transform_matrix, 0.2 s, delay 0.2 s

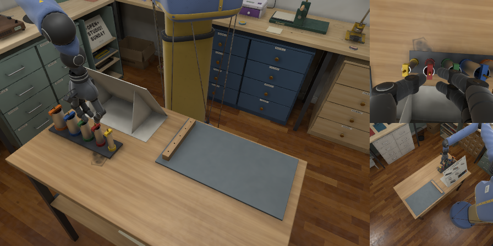R 515 -596 166, 0 0 -100, -69 -73 -1, 20, tips 0 -22 177, 15 20 178, -15 20 178. Base. Camera 1317 -474 853, -68 22 -70, 28 96 3
matrix: 0.726 -0.688 0.005 0.515 -0.688 -0.726 0.003 -0.596 0.001 -0.005 -1.000 0.166; gripper: 0.020; thumb: 0.000 -0.022 0.177; index: 0.015 0.020 0.178; middle: -0.015 0.020 0.178
base: 0.000 0.000 0.000

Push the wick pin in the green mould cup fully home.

matrix: 0.726 -0.688 0.001 0.481 -0.688 -0.726 0.004 -0.633 -0.002 -0.003 -1.000 0.170; index: 0.015 0.021 0.178; middle: -0.015 0.021 0.178
